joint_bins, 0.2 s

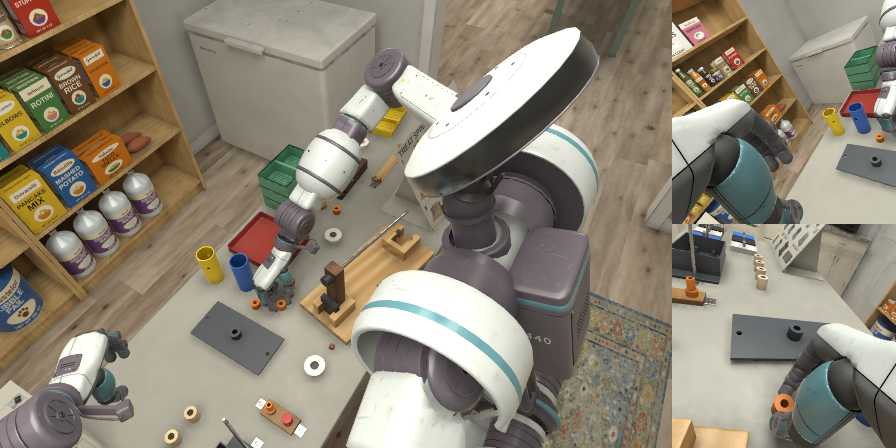R joints 106 35 -123 111 73 -20 23, 525 42 821, -23 11 -97, 45 89 0, 7, tips 21 38 153, 24 78 154, 9 55 89. L joints -28 78 58 122 104 -55 -19, 532 435 1151, 15 -15 -98, -77 60 -22, 47, tips 21 -24 153, 33 -91 155, 9 -92 155. Torso joints 505. Base. Camera -5 470 1907, 39 -52 -76, -84 -54 -6

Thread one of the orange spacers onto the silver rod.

128 128 128 128 128 128 128 0 128 128 128 128 128 128 128 128 126 128 128 128 128 128 128 128 100 128 128 128 128 128 128 128 128 128 128 128 128 128
